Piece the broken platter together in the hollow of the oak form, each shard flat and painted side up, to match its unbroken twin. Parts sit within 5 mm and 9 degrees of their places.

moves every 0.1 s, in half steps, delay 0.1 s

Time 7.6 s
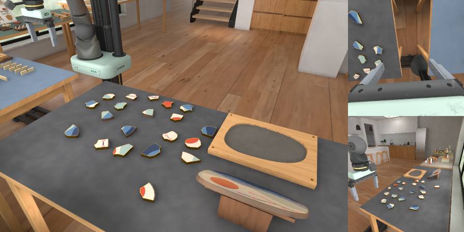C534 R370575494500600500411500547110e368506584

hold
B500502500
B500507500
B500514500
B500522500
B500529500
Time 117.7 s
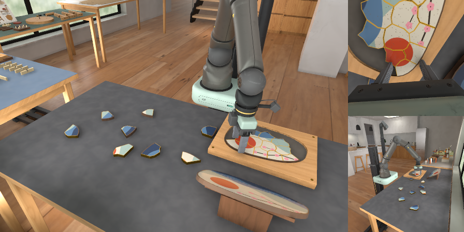C534 R556632406500600500502500400063e551513473

R500494500
R500482500
R490470499500504500500
R474464499500508500500
R448466499500514500506
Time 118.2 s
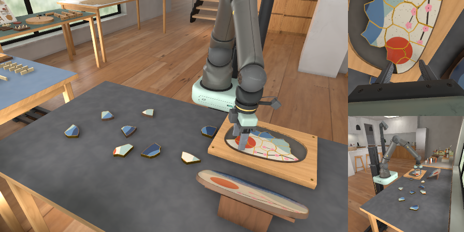C534 R555629405500600500501500400063e551512475

R417472499500524500500
R395482496500532500507
R385490495500534500500e472506496
R380496496500534500506e469510488
R379500497500536500500
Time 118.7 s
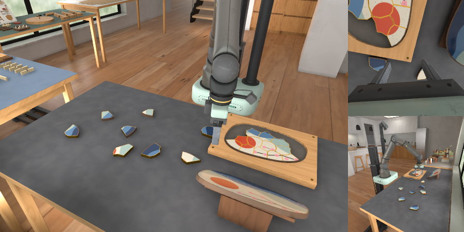C534 R532622405500600500478500402075e545511478

R376500496500536500507
R380500496500534500500
R380500496500534500505
R380500496500536500500
R380502496500536500500
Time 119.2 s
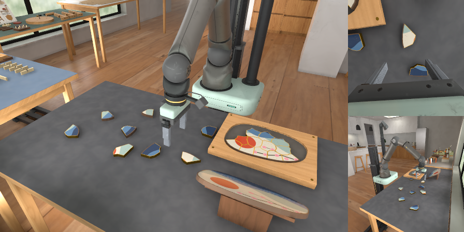C534 R499622404500600500447500415093e533516473

R380506496501534502500
R383512496499534503500
R390520497498532501500
R412528498500526500500
R443538499500516500500
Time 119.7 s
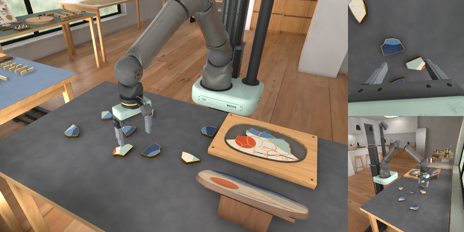C534 R467624403500600500422500437093e519528466

R471532499498508501500
hold
hold
hold
hold
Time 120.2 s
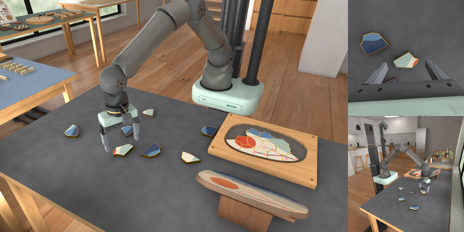C534 R458630402500600500417500444093e513533463

hold
hold
hold
R502500499
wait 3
R498518501e504508491
